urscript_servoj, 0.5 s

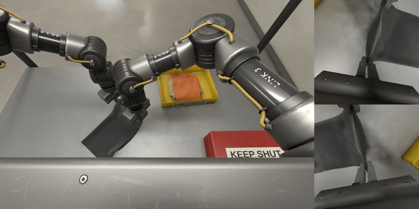R joints 84 -15 -110 94 -72 -10 148, 379 83 74, 5 2 -100, 78 -63 3, 7. L joints 92 25 -121 108 -59 -8 41, 466 188 74, 1 -3 -100, -77 64 -3, 7. Torso joints 795. Base. Head 0 61. Camera 115 0 672, 48 0 -87, 0 -100 0
servoj([1.4708, -0.2593, -1.9166, 1.6386, -1.2548, -0.1759, 2.5779]) # right
rq_move(238) # right
servoj([1.6050, 0.4346, -2.1129, 1.8899, -1.0227, -0.1358, 0.7196]) # left
rq_move(239) # left
set_torso([0.795])
set_base([0.000, 0.000, 0.0000])
set_head([0.0009, 1.0649])

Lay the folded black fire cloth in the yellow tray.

servoj([1.4846, -0.2627, -1.9089, 1.6550, -1.2687, -0.1765, 2.5947]) # right
rq_move(240) # right
servoj([1.6174, 0.4435, -2.1052, 1.9127, -1.0287, -0.1399, 0.7386]) # left
rq_move(240) # left
set_base([0.000, 0.000, -0.0004])
